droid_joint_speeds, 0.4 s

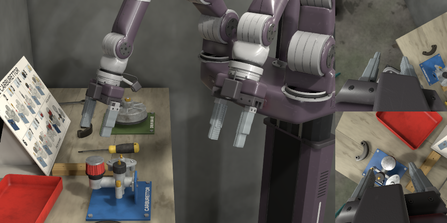R joints -11 36 9 103 1 10 -1, 542 -96 1039, 37 7 -93, 19 -98 0, 80. L joints 20 -8 39 102 1 22 0, 442 324 1153, 39 14 -91, 33 -94 0, 49. Torso joints 818. Base. Camera 1028 1010 1583, -50 -77 -39, -84 54 0

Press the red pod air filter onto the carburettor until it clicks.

[0.01, -0.07, -0.01, 0.04, 0.00, 0.06, -0.01, 0.15, 0.00, 0.00, 0.00, 0.00, 0.00, 0.00, 0.00, 0.48, 0.000, 0.000, 0.000, 0.000]
